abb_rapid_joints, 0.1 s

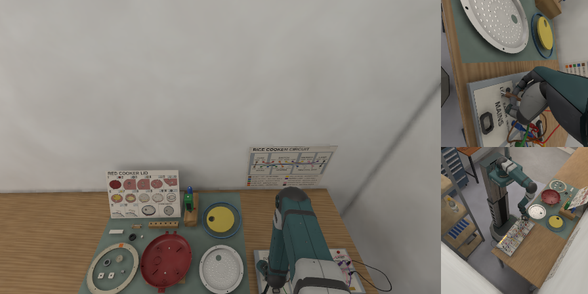R joints 0 94 108 -48 -45, 366 -13 44, -3 -42 -90, 77 56 -29, 0, tips 18 35 106, 19 56 108, 6 44 66. Torso joints 990. Base. Camera 24 182 1150, 74 8 -66, 10 -99 0
MoveAbsJ [0.0,94.0,108.3,-48.3,-44.8], vmax, fine, tool0;
g_MoveTo 0.0;
Set_thumb [18.0,35.3,106.1];
Set_index [18.7,55.8,108.3];
Set_middle [6.3,44.0,66.1];
Set_torso [990.3];
Set_base [0.0,0.0,0.0];

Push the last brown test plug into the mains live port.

MoveAbsJ [0.1,94.0,108.3,-48.3,-44.9], vmax, fine, tool0;
g_MoveTo 0.3;
Set_thumb [19.0,46.3,100.1];
Set_index [21.2,44.3,101.3];
Set_middle [6.3,44.0,63.1];
Set_base [0.1,0.0,0.0];
